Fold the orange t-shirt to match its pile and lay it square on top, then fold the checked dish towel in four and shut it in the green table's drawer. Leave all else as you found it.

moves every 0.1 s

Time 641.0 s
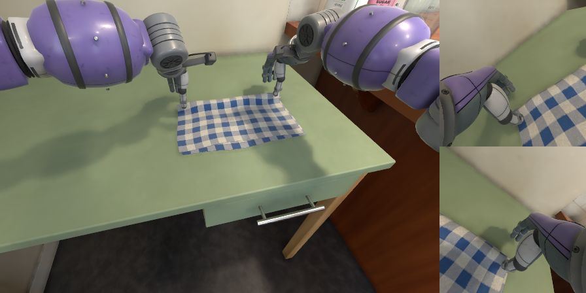C546 R539577389497599511476489596057t515511624i521583626m504583626r487584622e571530291 L473576373498599511520511403057t515489624i521417625m504417626r487417622e420522296 E506546

R500499502501500501500t500495500i500504500m500504500r500504500 L500499502501500500500t500505500i500495500m501496500r500495500
Rt500497500 Lt500503500i500497500r500497500
Lm500498500
R500500500
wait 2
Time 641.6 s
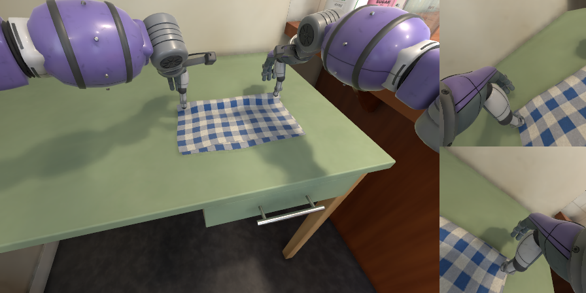C546 R539576390497599511476488596063t515508624i521586626m504586626r487586622e570530291 L473576374498599512520512403063t515492624i521414625m504414625r487413622e420522296 E506546

R500494499500502500500 L501494501500502500500i500501500
R500488497500505499500t500501500r500499500 L502488501500505500500t500499500i500502500m500501500r500502500
R499481494499508499500t500506500i500498500m500498500 L503481502499507500500t500495500
R498479492498510499500t500502500r500498500 L504478502498509500500t500498500i500502500m500502500r500502500e499488498
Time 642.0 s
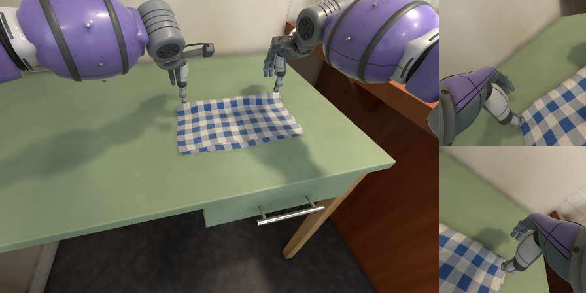C546 R539571388498599511484489598059t515511624i521585626m504585626r487586622e572527290 L474571374499599511513511401060t515490624i521416625m504415626r487415622e419521296 E506546

R498481491497512500500t500504500i500498500 L505481504497512500500t500495500i500503500e499490498
R498488489497513500500t500509500i500495500m500496500r500498500 L506488504497514500500t500499500i500502500m500502500r500502500e500494499
R497494488497512499500t500501500i500499500m500499500 L507494504497514500500t500497500
R496493488498512499500t500505500i500496500m500497500r500498500 L508494504498513500500t500500499i500501500m500502500r500502500
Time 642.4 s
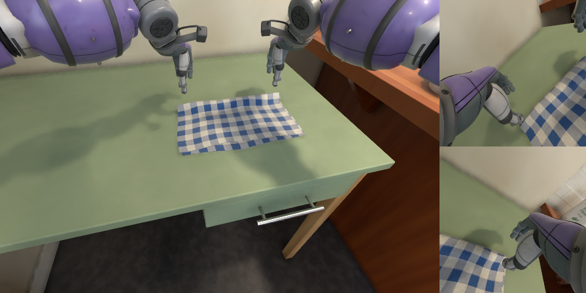C546 R538566384501600507501493600052t515515624i521582626m504582626r488584622e573522289 L476566376500600507494507400055t515487624i521418625m504417626r487417622e420518295 E506546

R495497486497512500500t500496500i499500500m500499500 L508496504498513501500t500496500i500503500
R494495486497513500500t500498500i500499500m500498500r500498500 L508495505498514501500t500500501i500502500m500502500r500502500
R493496486497512500500 L509496504498514500500t500500501
R492497485498512500500t500501500r500498500e497490500 L509497504498514500500m500502500r500502500
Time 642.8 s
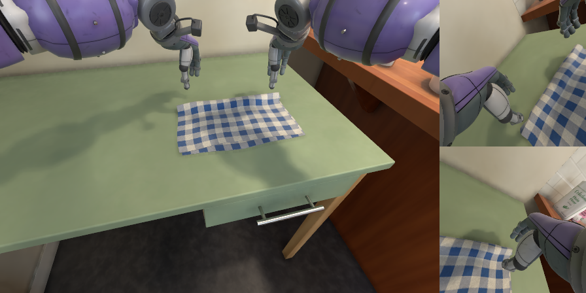C546 R535565378502600504519496598052t515513625i521581626m504581626r488582622e573519289 L480565377500600504475504403052t515487625i521420625m504419626r487419622e422519296 E506546

R492497485498512500500t500501500i500499500e495489501 L509497504498513500500
R490497484497512500500t500500499r500498500 L510497504498513501500t500499500i500501500m500502500r500502500
R489497483497511501500t500504500i500497500m500498500 L510497505498514501500t500496499i500503499r500501500
R488498482498511501500t500501500i500498500 L511497505498514501500t500499500i500502500r500501500
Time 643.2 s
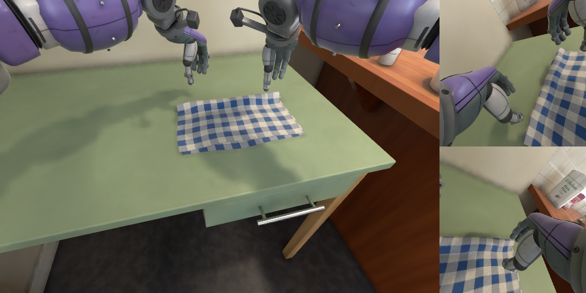C546 R531563371501600500535499594048t515516624i521579626m504579626r488580622e571515289 L484563379500600501456500410048t515484624i521422625m504421626r487420622e426520298 E506546

R488498482498511501500t500504500i500497500r500499500 L511499505498514501500t500497499i500502500m500502499
R487498482498511501500t499500500i500499500r500499500 L511500504498514501500t500499500i500500501m500501500r500501500
R486499481498511501500t500499500m500499500 L511499505498514501500t500500499
R486499480498511501500t500499500r500499500 L512498505499514501500t500500501i500501500r500501500
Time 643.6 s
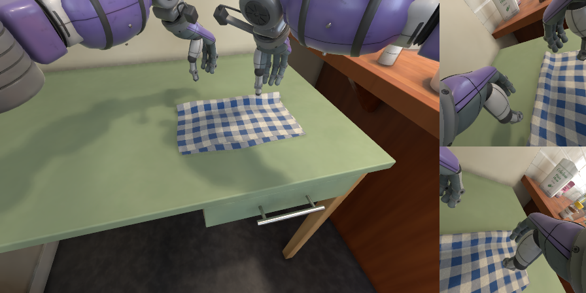C546 R526563363500600498550502587046t515516624i521577626m504578626r488579622e569513289 L488562381498600498440497420047t515484624i521422626m504422626r487421622e434521301 E506546

R486500481498510501500 L512499505499513501500t500501501i500501500m500501500
R487500483498509501500 L510500504499511501500
R489500486499507501500e494496501 L508500504499509501500
R492500490499504501500e496495500 L506500503500507501500
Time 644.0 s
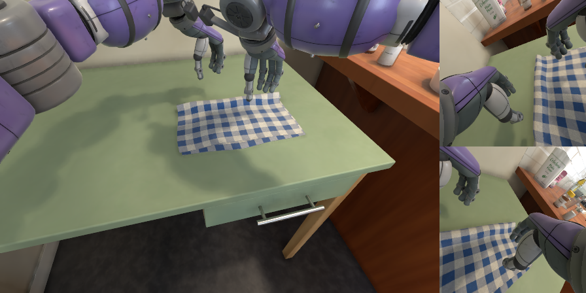C546 R521563356498600497560504580046t515516624i521577626m504578626r488578622e567513290 L492563383497600497428495431047t515484625i521423626m504423625r487422622e444523302 E506546

R496500495
R499501498499501500500
hold
L500500500
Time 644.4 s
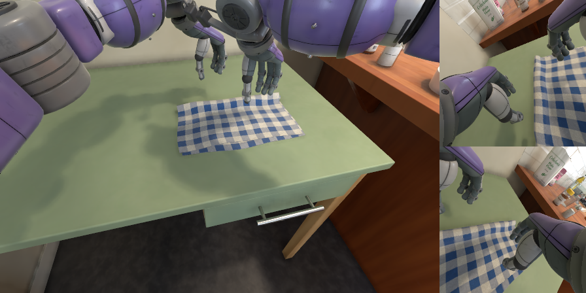C546 R520563355497600496561505579046t515516624i521577626m504578626r488578622e566512290 L493563383496600497427495432047t515484625i521423626m504423625r487422622e447523302 E506546

hold
B500503496
B501507490
B502513482
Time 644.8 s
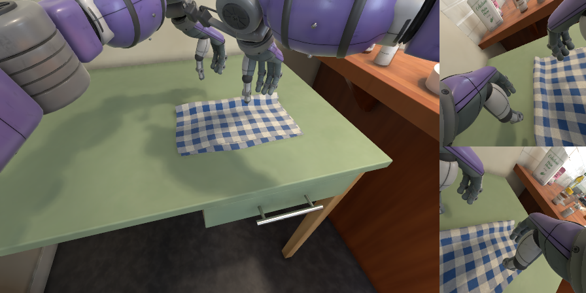C546 R520563355497600496561505579046t515516624i521577626m504578626r488578622e566512290 L493563383496600497427495432047t515484625i521423626m504423625r487422622e446523302 E506546

B502518475
B503523467
B504527461
B505531457
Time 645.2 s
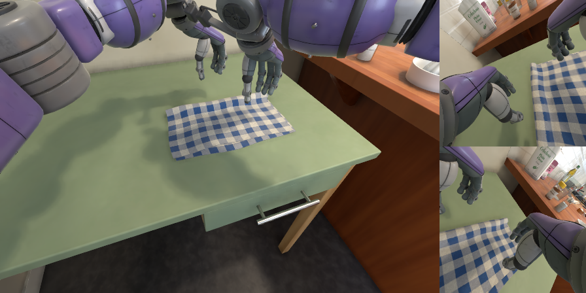C546 R520563355497600496561505579046t515516624i521577626m504578626r488578622e566512291 L493563383496600497427495432047t515484625i521423626m504423625r487422622e447523302 E506546

R499500501 B505534453
B505536449
B506538446
B506538446
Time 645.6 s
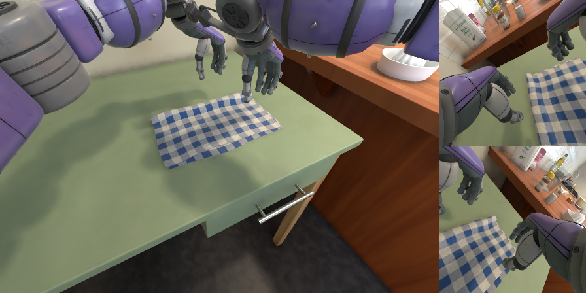C546 R520563356497600496560505579046t515516624i521577626m504578626r488578622e566512291 L493563383496600497427495432047t515484625i521423626m504423625r487422622e447523301 E506546

B506538445
B506537446
B506536448
B505534452
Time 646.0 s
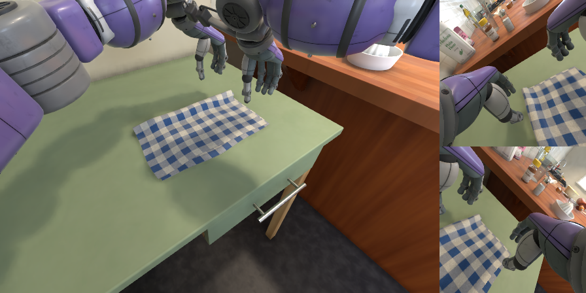C546 R520563356497600496561505579046t515516624i521577626m504578626r488578622e566512291 L493563383496600497427495432047t515484625i521423626m504423625r487422622e447523301 E506546

B504530458
B504527463
B504523468
B503518474
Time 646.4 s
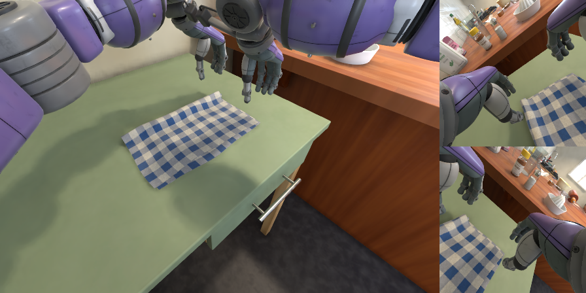C546 R520563356497600496561505579046t515516624i521577626m504578626r488578622e566512290 L493563383496600497427495432047t515484625i521423626m504423625r487422622e447523303 E506546

B501512482
B500507490
hold
hold
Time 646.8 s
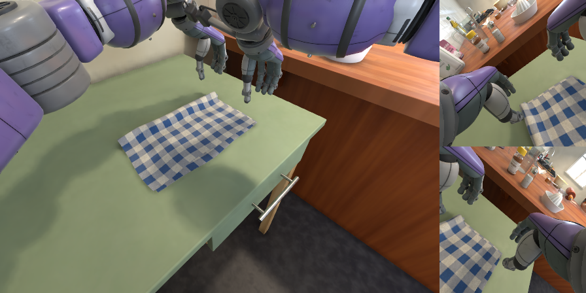C546 R520563356497600496561505579046t515516624i521577626m504578626r488578622e566512290 L493563383496600497427495432047t515484625i521423626m504423625r487422622e447523303 E506546

hold
hold
hold
R499504502 L500504500499501501500
R498508503 L501509501
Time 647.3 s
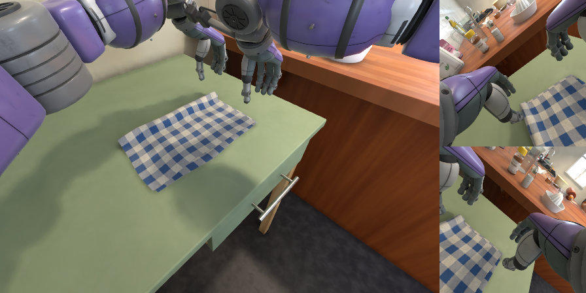C546 R520564356497600496560505579046t515516624i521577626m504578626r488578622e565512290 L493564383496600496426494432047t515484625i521423626m504423625r487422622e447523303 E506546

R497514505 L502515501498502502500
R497518506 L502519501498502502500
R498522504 L502521501498502502500
R499523502 L501522501
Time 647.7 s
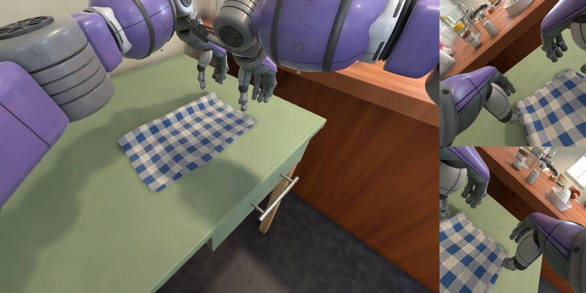C546 R519570358497600496561505579046t515516624i521577626m504578626r488578622e564516291 L493571383493600494425491434047t515484625i521423626m504423625r487422622e453526303 E506546

R500524501 L500522500
R499521500 L500519501
R500516500 L500514501
R500512500 L501510500
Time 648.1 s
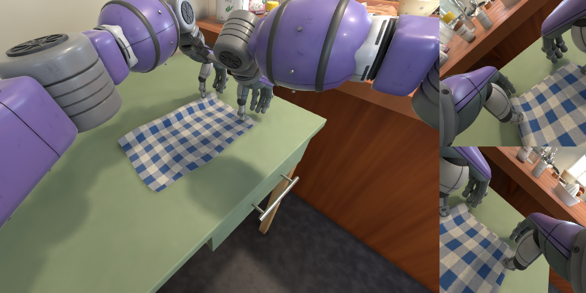C546 R519580358498600496561505579046t515516624i521577626m504578626r488578622e563521292 L494579383493600494425491435047t515484625i521423626m504423625r487422622e454530303 E506546

Re500501500
R500502500
L500500500
hold
R500501500 L500501500
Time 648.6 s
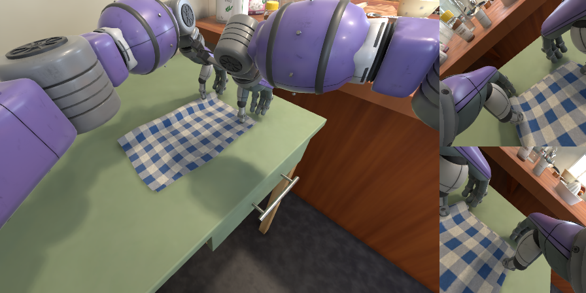C546 R519580358497600496560505579046t515516624i521577626m504578626r488578622e563522292 L493580383493600494425491435047t515484625i521423626m504423625r487422622e454530303 E506546

R500503500 L500504500
R500506500 L500507500
R500508500 L500508500
R500509500 L500507500
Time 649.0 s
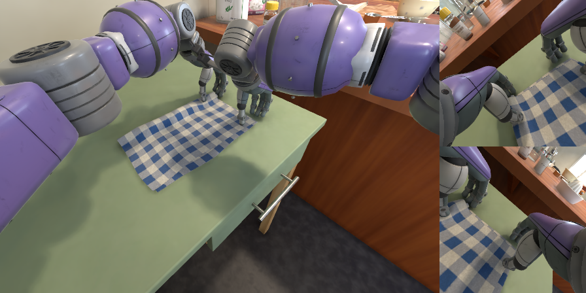C546 R519582358497600496560505579046t515516624i521577626m504578626r488578622e563523292 L493582383493600494425491435047t515484625i521423626m504423625r487422622e454532303 E506546

R500507500 L500506500
R499505499 L499504500
Ri500501500 L499504500
R499504500499499501500
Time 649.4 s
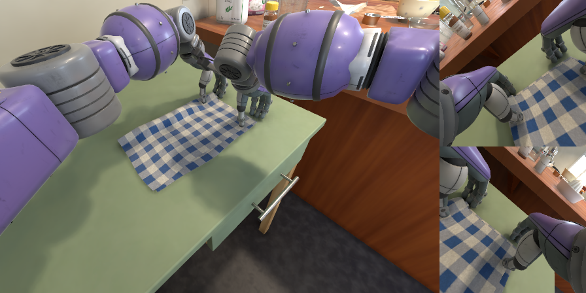C546 R519583358498600497561504579046t515516624i521577625m504578625r488578622e563523293 L493583384493600494425491434046t515484625i521423626m504423625r487422622e453532303 E506546

R500504500
Lt500500499i500499499
hold
L499504500
hold
R499503499i500502500m499500500 Lm499500500
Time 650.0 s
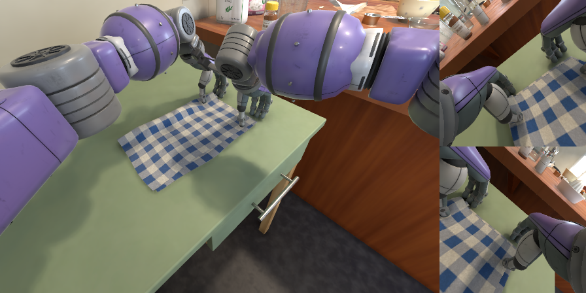C546 R519583358497600497560504580046t515516624i521577625m504577625r488578622e564524292 L494583384494600495425492434047t515484624i521423625m504423625r487422622e453533303 E506546

L499504499
Li500499501
R500503500
L499504500m500499501
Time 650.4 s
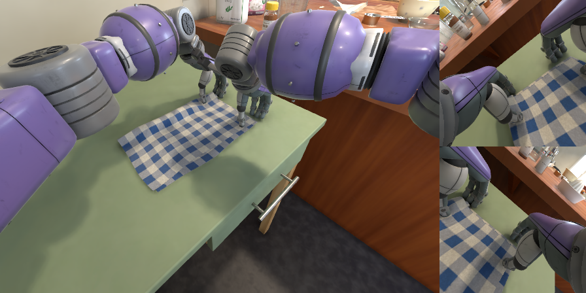C546 R519583358497600496560505580046t515516624i521578625m503577625r488578622e564524292 L494583383494600495425492434047t515484624i521423625m504423625r487422622e452533303 E506546

Rm501500500
hold
Rt500502500i500498500m500499500r500498500 Lt500498500i500501500m500502500r500502500
R499504500500500500500t500505500m500499500r500494500 Lt500495500i500502500r500507500
R499504499501500499500t501511499i500494500m500497500 L498504499t501490499i500506499m500503499
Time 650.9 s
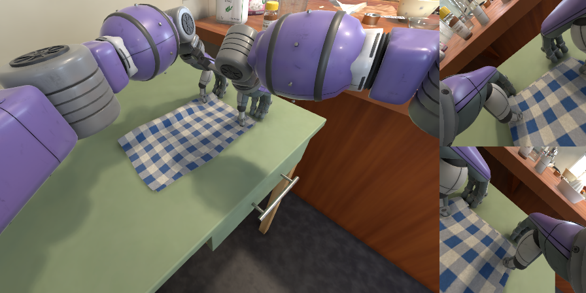C546 R519584358497600497560504580043t515518624i521577625m504576625r488576622e564524292 L494583384494600495425492434044t515483624i521424625m504424625r487424622e453533303 E506546

R498503498t501517497i500490499m500495499r500496500 L498504498500500500500t501483497i500510499m500505499r500505500
R498503498500500499500t501517496i500489498m500494499r500497500 L497504498t501484497i500511499m500506499r500503500
Rt501514496i500490498m500494499r500496500 Lt501483496i500512498m500508499r500504500
R499502499t500507498i500493499m500495499r500495500 L498503499t501490497i500509498m500507499r500505500
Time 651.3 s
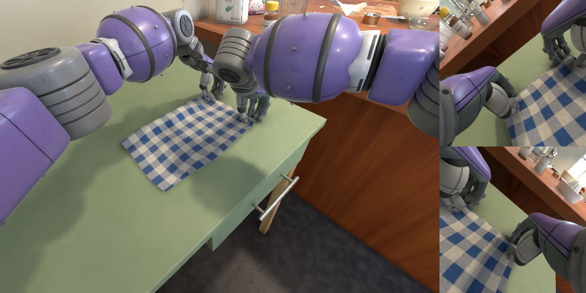C546 R518584357499600498560502580014t516538620i521565623m504569624r488569622e563524292 L493584383494600495425492434011t517461620i521437623m504432624r487431622e450533303 E506546

R499502498t500502500i500497500m500496500r500495500 L498502499t500497500i500505500r500506500
R499502498t500499502m500497501r500496500 L498502499500500500500t499503502i500501501m500502501
R499503499t500498502r500497500 L498502499t499506502i500498501m500500501r500501500
R499503499t500499501i500498500m500498500r500497500 L498503499t499509503i500496501m500499501r500498500
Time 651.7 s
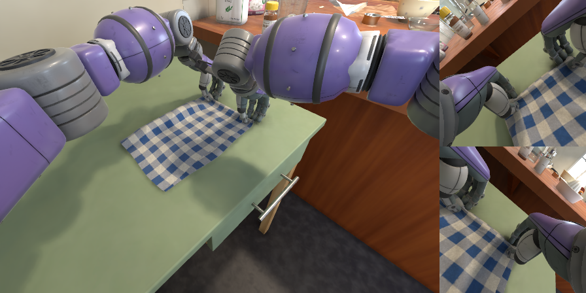C546 R518584357499600498560502580011t516538621i521563623m504566624r488564622e563524292 L493584383494600495425493434012t516464622i521438624m504435624r487436622e448533303 E506546

Rr500497500 Lt499510503i500495501r500497500
R498503498i500498500m500497500 L498504499t499506502i500497501m500500501r500499500
Rt500502500i500497500m500497500r500498500 Lt500498500i500499501m500500501r500505500
R499504498t500504499i500495500m500497500 L498504499t500492498i500502500m500501500
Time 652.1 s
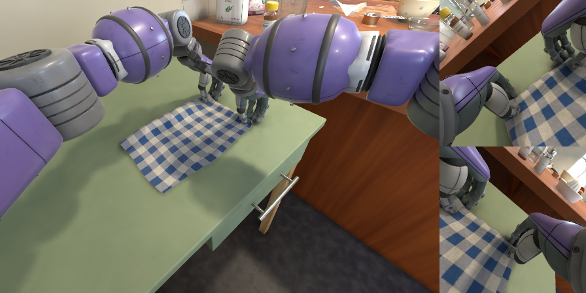C546 R518584357499600498560502580009t516539621i521563624m504564624r488562622e563524292 L492584382495600496425493434019t515470624i521437624m504434625r487435622e447534303 E506546

R499504498t501511496i500492498m500496499 L498504499t501485496i500506499m500504499
Rt501509497i499492498m500496499r500498500 L498503499t501484495i500509498m500505499
R499503499t500504499i499495499 Lr500501500
Rt500499501i500498500m500499501r500498500 Lt500497499i500503499r500502500
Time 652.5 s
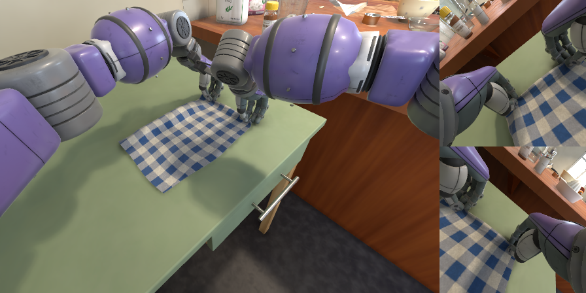C546 R518584356499600499560502580000t516544620i521559624m504560623r488559622e564524292 L492584382494600495425493434001t516456620i521442624m504439624r487439622e446534303 E506546

Rt499496502i500499500m500500501r500498500 Lt500501501i500502500r500503500
R499503499t499495503i500500501r500498500 Lt500504501i500501500
Rt499494503r500498500 Lt499505502i500500501m500500501
Rt499494502i500501501 Lt499505502i500499501m500499501r500501500
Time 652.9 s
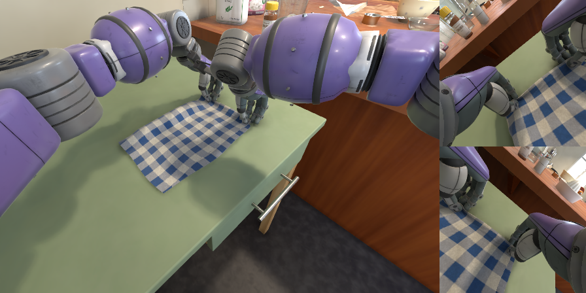C546 R518584356499600498560502580003t516541622i521559625m504560624r488557622e563524292 L492584382494600495425493434004t516460622i521442624m504439624r487442622e446534303 E506546

Ri500500501m500500501r500498500 L500503500t499505502i500498501
Lr500501500
Rt500495501i500501500 Lr500501500
Rr500499500 Lt500503501
Rt500497501
Lt500503501
hold
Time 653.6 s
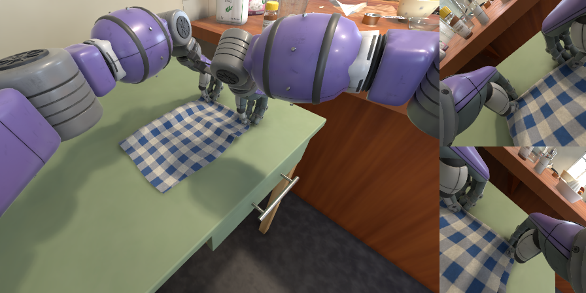C546 R518584356499600498560502580006t515539623i521559625m504560625r488555622e563524292 L492584382494600495425493434007t515462623i521442625m504438625r487443622e446534303 E506546

Rt500496501 Lt500503501
hold
Rt500495502i500501501r500502500 L499503499t500504501i500497501r500499500
R499503499i500502501r500506500 Li500498501m500501501r500496500
R499503498t500494502i500501501m500501500 Lt499505502i500498501
Rt500496501i500499500m500499500r500502500 L499503500t499502501i500500501m500502500r500499500
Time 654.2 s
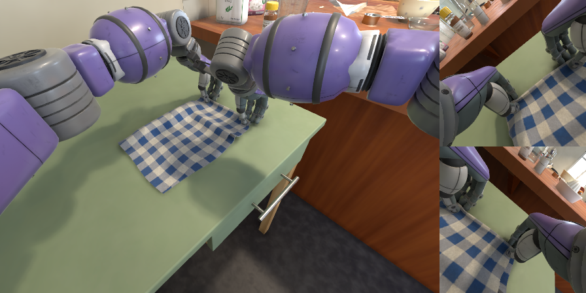C546 R517584356498600498560502580007t516538623i521560625m504560625r488559622e563523292 L492584382494600495425493434009t515464624i521441625m504439625r487440622e446534303 E506546

R499503499t500501500r500495500 L499503499t500498500i500501500r500504500
R499503499t500506498i500495498m500497499 L498503499t501490497i500506498m500503499r500506500
Rt501513496i500492497m500496498 L498503499t501484494i500510496m501505498
R500502499t501516494i500490497m500495498 Lt501485494
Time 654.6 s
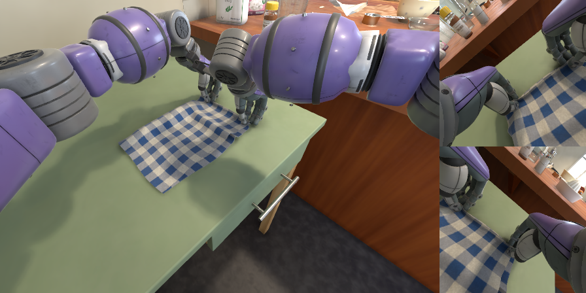C546 R517584356498600498560503580001t516541622i521557624m504557624r488555622e564524292 L491584381494600495425492434001t516459622i521444624m504442625r487445622e445534303 E506546

R500502500t501515494i500491497 Lt501489496
R500502500t501514494m500496499r500499500 Lt501488495i499508497m500504498
Rt501514494i499490496 Lt502485494i499510496
Ri499489496m501496499r500499500 Lm500505498
R500503500t501515494r500499500 Lt502484493r500501500
hold
Rr500499500 L500503500i499511496
Rm500496498r500499500
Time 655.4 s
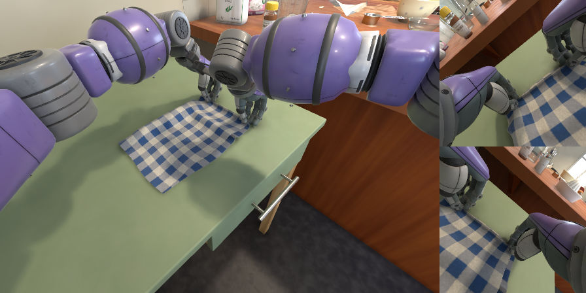C546 R517584355499600498560502580000t516544622i522557625m505555624r488553622e563524292 L491584381494600495425492434000t516457622i522444625m504444624r487447622e444534303 E506546

Rt501515493i499488495
hold
R500502501 Lr500501500
Lm500504499
hold
R500502500 L500502500t502484493
Li498512496
hold
Lt502483493
R500500500 L499501501m500504498r500501500
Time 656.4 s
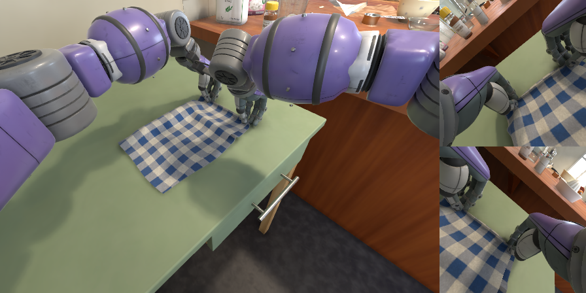C546 R517584355499600498560502580000t516544622i522557625m505555624r488552622e563524292 L491584381494600495425492435000t515458622i521444625m504445624r487448622e444534303 E506546

R500498500 L499498501500500499500
R500494500 L499495500501500499500
R500491500 L498492499502500498500i500513495
R500489499499500501500 L498489499
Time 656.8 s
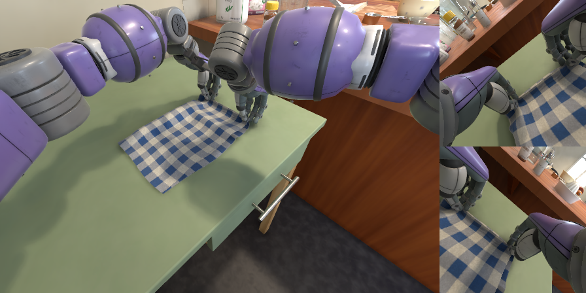C546 R517581355498600498560503580000t516544622i522557625m505554624r488552622e564523292 L491581381496600497425495434000t515457623i521444625m504446624r487448622e442533302 E506546

R499488499i498488496 L498488499502500498500
R498488499500500500500 L499488498502500498500t502483493
R497488498501500499500 L497488497501500498500
R497489496502500498500 L496488496501501498500
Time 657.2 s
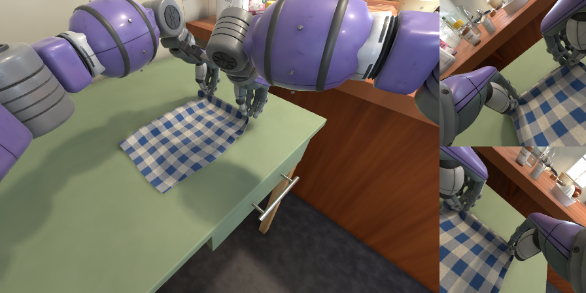C546 R516576354498600498560503580000t516544622i520557625m504554624r488552622e564520292 L490576380499600499425498434000t516457623i522444625m504446623r487448622e438532302 E506546

R497489495502500498500t502516493i500487495r500499500 L496489495501500498500r500501500
R496489495502500498500 L496489495502500498500t502483492
R495489494502500498500 L495489495502500498500
R495489494503500498500m500496498e497489499 L495489494502500498500
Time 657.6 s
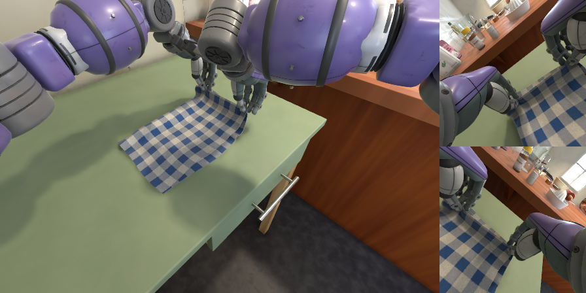C546 R514572352501600501560498580000t516544622i521557625m504554624r488551622e563518292 L488572378501600501424502435000t516457623i522444625m504446623r487449622e431531300 E506546

R495490494503500498500 L495490494502500498500
R495490494502500498500 L495490494502500498500
R494491493502500498500 L495491494501500497500
R494491493502500498500 L494491494501500497500
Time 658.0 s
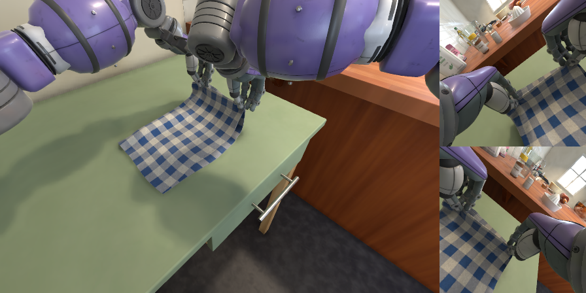C546 R512568350504600505560494580000t516544622i521557625m504554624r488551622e562514291 L486568376505600504425506434000t516457623i522444625m504446623r487449622e425530298 E506546

R494491493503500498500 L494492493502500497500
R494492493503500498500 L494492493502500498500
R493492493502500498500 L493492493502500498500e485495494
R493492493502500498500 L493492493502501497500
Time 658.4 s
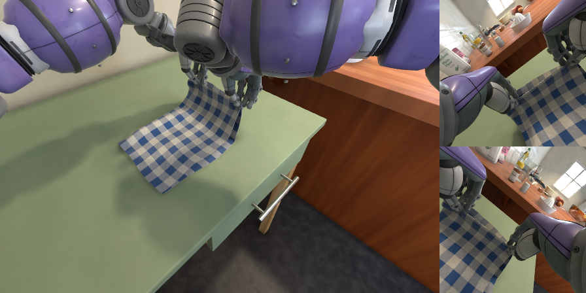C546 R510564347507599509560489579000t516544622i521557625m504554624r488551622e560512291 L484564373508599507425511435000t516457623i522443626m504446623r487449622e419530296 E506546

R492492492503500498500 L492492492502501497500
R493494492503500498500 L493494492502500497500
R494495493502500498500 L494495493502500498500
R495496495502500498500 L495496495501500498500
